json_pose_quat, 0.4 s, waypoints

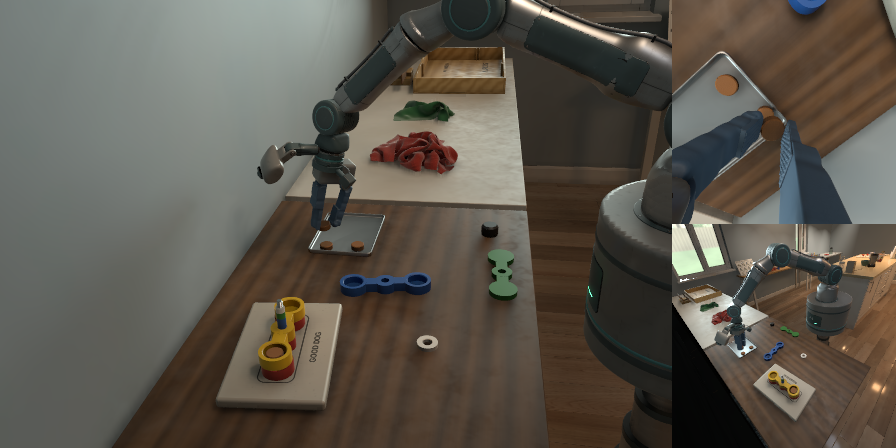R 748 -88 81, 19 11 -98, 72 66 21, 27. Base. Camera 233 1086 725, 33 -83 -45, -94 -35 -6
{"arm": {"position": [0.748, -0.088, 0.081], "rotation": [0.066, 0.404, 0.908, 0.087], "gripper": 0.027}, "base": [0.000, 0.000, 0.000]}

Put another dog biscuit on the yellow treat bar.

{"arm": {"position": [0.723, 0.046, 0.100], "rotation": [0.031, 0.192, 0.978, 0.073], "gripper": 0.024}}
